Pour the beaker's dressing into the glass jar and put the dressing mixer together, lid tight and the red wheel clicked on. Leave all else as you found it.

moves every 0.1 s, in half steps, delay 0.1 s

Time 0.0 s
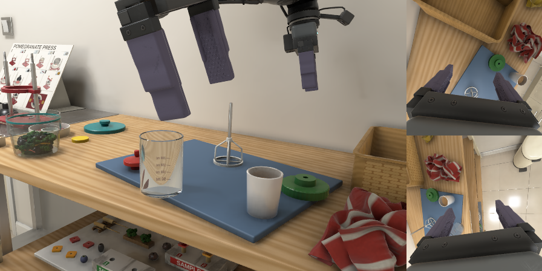C515 R500511336532594509456523413094e415471374 L561521440514597478466484408094e472472451

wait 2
Re507500488
Re513500479
Re511500479
Re509500480
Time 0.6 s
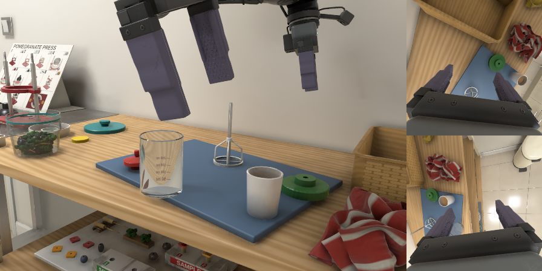C515 R501511336532594509456523413094e417471371 L561521440514597478466484408094e472471451

hold
hold
hold
B499500498
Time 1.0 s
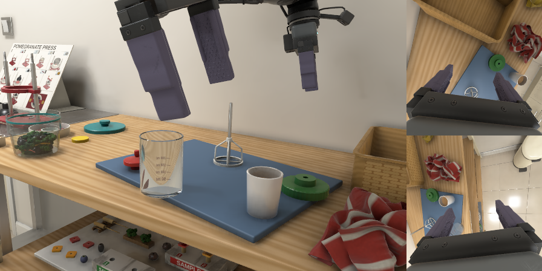C515 R500511336532594509456523413094e418471370 L561521440514597478466484408094e472471451

B492499487
B481499471
B471499457
B469498453
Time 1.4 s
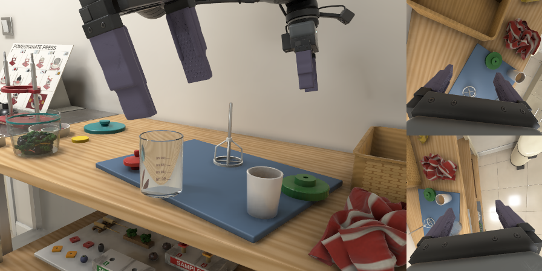C515 R487511334533594507450523417094e407472374 L556521433512597477458484411094e468471452

B474498460
B485499476
hold
hold
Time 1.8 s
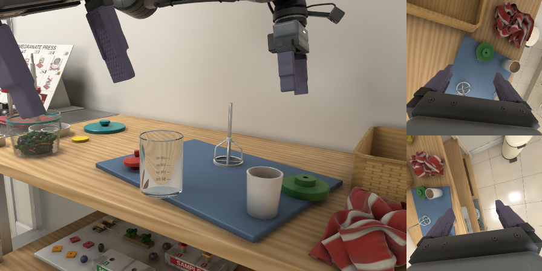C515 R473511333533594504443524421094e397471380 L550521427510597476451484414094e463471452

hold
hold
hold
hold
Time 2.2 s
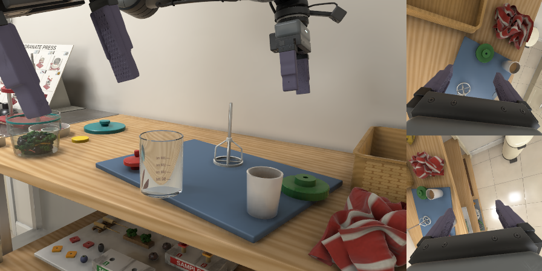C515 R474511333533594504443523421094e397471380 L550521426510597476451484414094e464471452

hold
hold
Le486500499
hold
Le482500499
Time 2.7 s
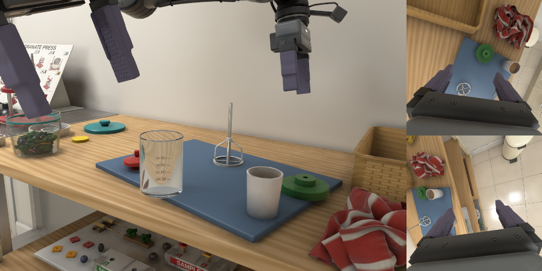C515 R473511333533594504443523421094e397471380 L550521427510597476451484414094e462471452

R500494496496498502500 L502502500504502498500
R496486492486494507500e463506448 L498510504510504495500
R495482490479490511500e448504425 L498518504515508489500
R495480490479488511500e450498415 L498526504521512485500e486504537
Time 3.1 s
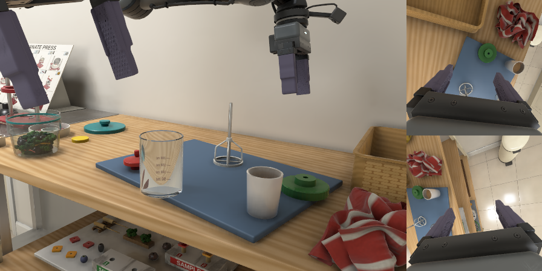C515 R473509332528596497446513417094e390472369 L550523427513598483448492415094e459472455

R497476488475486511500e457490408 L500530500523514481500e486506545
R503472488468480508500 L500530496521516477500
R505468486462476508500 L497528486515518477500
R507464484459476510500 L497528480509520474500
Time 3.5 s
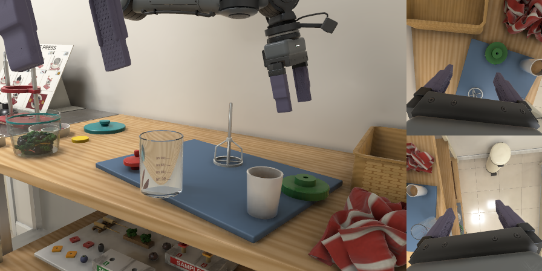C515 R473503329522595477458488410094e382467344 L550529426528596496438514423094e455472462

R509470486460474506500 L494528470503522474500e446494493
R516478497464470498500 L488528463499524474500e449492509
R525482511468466494500 L482526461493524476500e455492524
R529482512468464492500e529450439 L476526453485524479500e458492530
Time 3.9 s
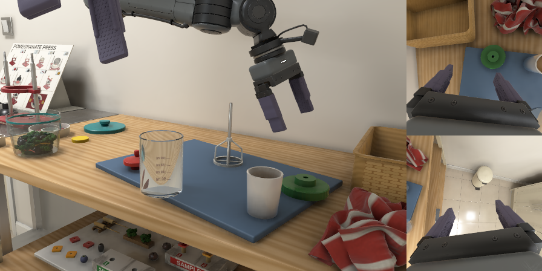C515 R477497328529585456479460411094e383455323 L547536418545589489430527434094e445471464

R529490516470462490500e524466461 L471524446479526485500e466492532
R529504530479460485500e479520523 L463522446477526489500e476494537
R528514543487460483500e432558571 L456522452474524493500e480494529
R526516545487460483500e423546564 L450520453472522499500e481494515
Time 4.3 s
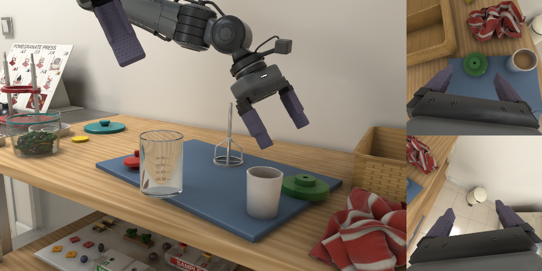C515 R483497334551572453500446416094e380456325 L539541407548580465420524444094e439469471

R524518541489462481500e430522538 L449516449470520502500e486494509
R516524545499466482500e432512531 L448512451470520504500
R509530551505468484500e438508529 L448510463472518509500
R507532550507468486500e451504525 L450508469474516509500e496498496
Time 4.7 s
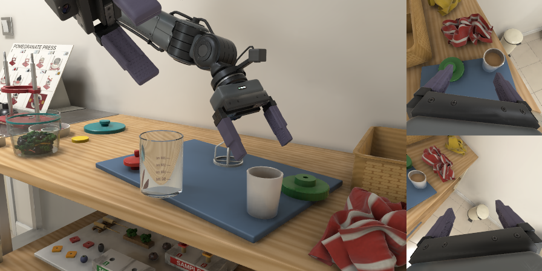C515 R488502344570563467515442420094e367460333 L527544397539572442412509453094e437469473

R505540558511466485500e451502527 L461506474480512507500
R498556574519460481500e450504535 L475504483488508505500
R487568587527456481500e454508540 L490502495494504504500
R479572589533458484500e466512544
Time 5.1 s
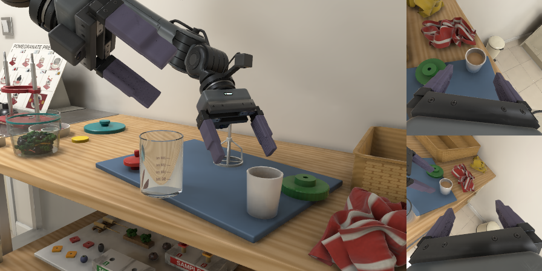C515 R487516362585553502533450420094e357461340 L521545393531566432409500458094e437469472

R470574583537462488500e480514547
R464576578541466490500e493516550 L500500500
R458576574544468494500e509520549
R452576570546470496500e526524545
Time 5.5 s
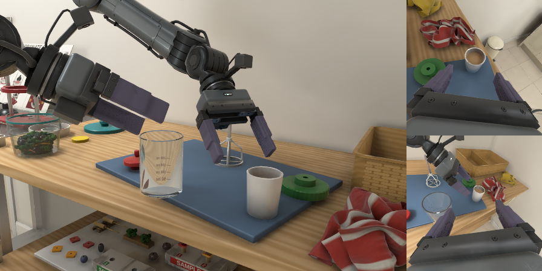C515 R481530378584542535549469418094e356465351 L521545393531566432409500458094e437469472

R453572560546476500500e542524540
R455566552544480502500e558522533
R464552538536484502500e563518519
R479532523522490503500e548510508
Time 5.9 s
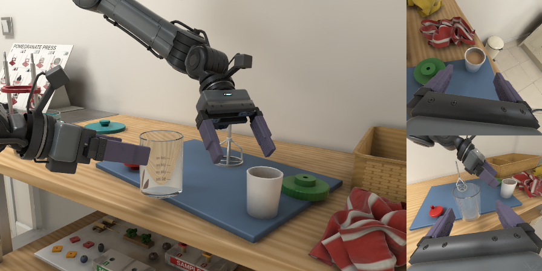C515 R471545390576525560562497422094e367470358 L521545393531566432409500458094e437469472

R489516511512494503500
hold
hold
hold
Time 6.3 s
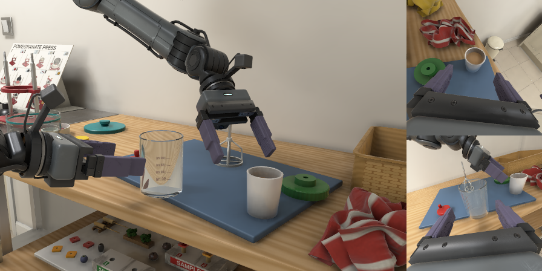C515 R470546391575524562564500423094e371470358 L521545393531566432409500458094e437469472

R513516511
R531530522498502502500
R544530532
R546528536
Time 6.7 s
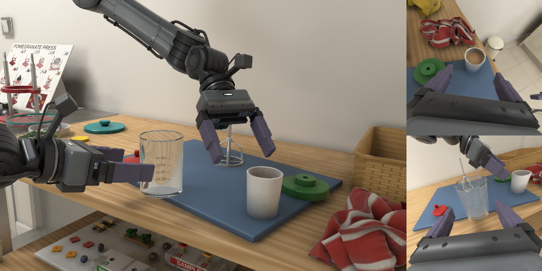C515 R476551395575525561563500422094e380471360 L521545393531566432409500458094e437469472

R546524536
R542516534
R531510524
R517506515500500500468
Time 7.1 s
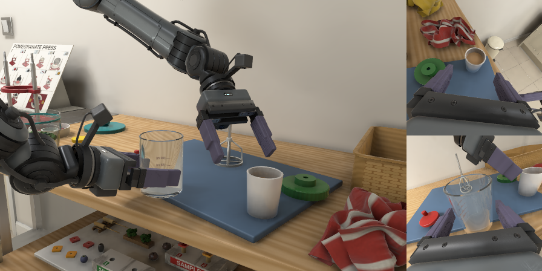C515 R485555402575525561563500422094e394471363 L521545393531566432409500458094e437469472

R508504506
R502502502
hold
hold
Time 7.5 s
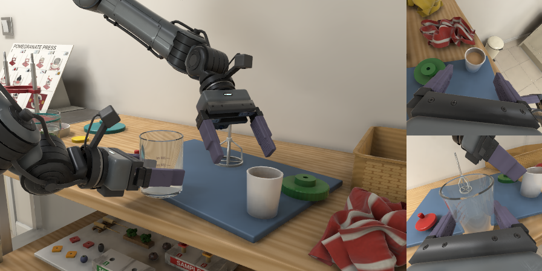C515 R486556403575524561563500422080e396471364 L521545393531566432409500458094e437469472

hold
R502498502500502500500
R508486506500514500500
R515476511500528500500
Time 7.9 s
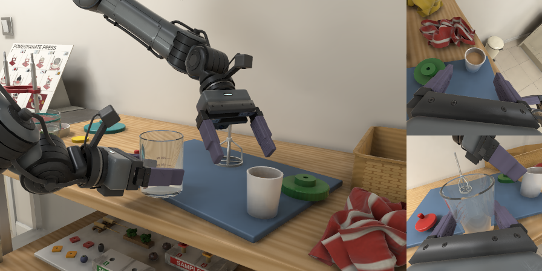C515 R487554403578525558560500420080e392472366 L521545393531566432409500458094e437469472

R523482517500550500500
R533492518500566498500
R523498515500554498500
R514500507500534500500
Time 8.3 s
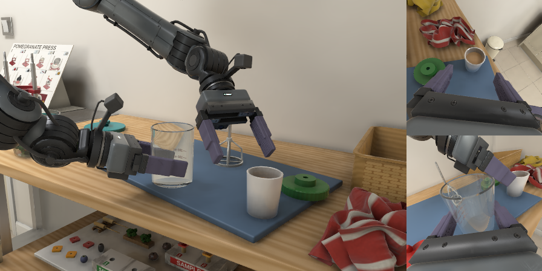C515 R492552407594524523524500403080e382472388 L521545393531566432409500458094e437469472

hold
R502498500500504500500
hold
hold
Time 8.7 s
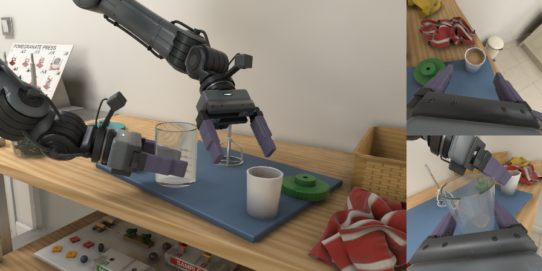C515 R493553407595525517517500402080e382471392 L521545393531566432409500458094e437469472

hold
hold
L504500500500508500500
L508500502500516500500
L514498505500522500500
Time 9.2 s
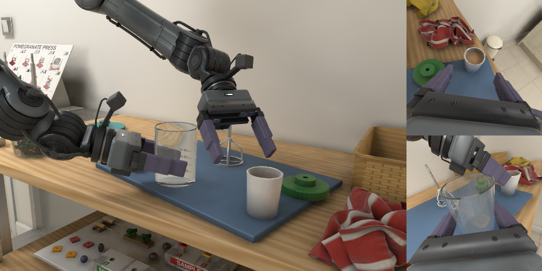C515 R493553407595525517517500402080e382471392 L522545393526566430406500466094e440469474

L514500505498524500500e548512506
L510500505498518500500e534508496
L506500502500510502500e518504493
hold
